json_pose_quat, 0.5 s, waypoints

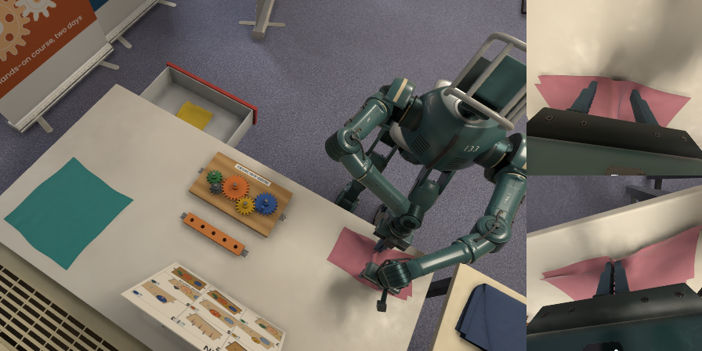R 459 -12 816, 27 -2 -96, 1 100 -2, 4. L 579 6 825, -7 -1 -100, 0 -100 1, 59. Base. Camera 934 -277 1955, -40 -17 -90, -51 86 6
{"right": {"position": [0.459, -0.012, 0.816], "rotation": [0.138, 0.003, 0.990, -0.009], "gripper": 0.004}, "left": {"position": [0.579, 0.006, 0.825], "rotation": [0.006, 0.999, 0.000, -0.036], "gripper": 0.059}, "base": [0.000, 0.000, 0.000]}

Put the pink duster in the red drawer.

{"right": {"position": [0.459, -0.012, 0.814], "rotation": [0.137, 0.003, 0.991, -0.010], "gripper": 0.005}, "left": {"position": [0.554, 0.001, 0.828], "rotation": [0.007, 1.000, 0.000, -0.010]}}
